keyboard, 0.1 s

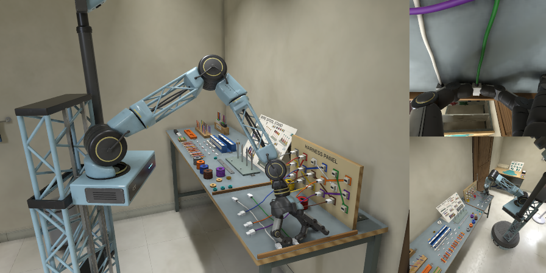R 310 715 959, 19 91 -38, 94 -6 33, 12, tips 0 -21 155, 30 126 156, 0 14 158, -30 121 160. Base. Camera 719, -1 29 96, 100 4 0

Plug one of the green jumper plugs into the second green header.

> r2 x12 ring 0 -2 1
